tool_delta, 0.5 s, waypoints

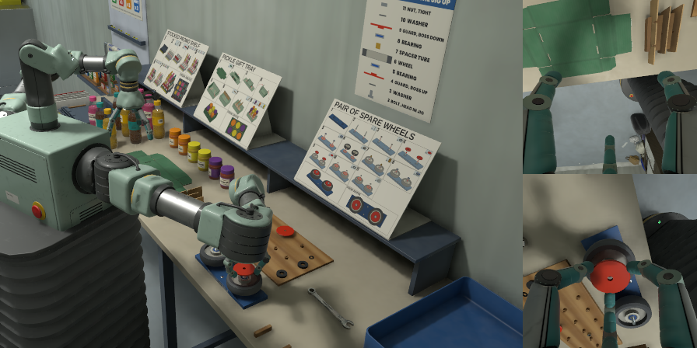R -11 845 1078, 0 100 0, -96 0 29, 54, tips 0 -35 146, 31 18 146, -31 18 147. L -421 674 1599, 0 100 0, 84 0 -54, 142, tips 0 82 147, 71 -41 147, -71 -41 147. Base. Camera 923, 2 46 89, 100 -4 0

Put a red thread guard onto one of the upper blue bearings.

R500499510500500500485t500505498i494496498m506497498 L500500500 B500500500
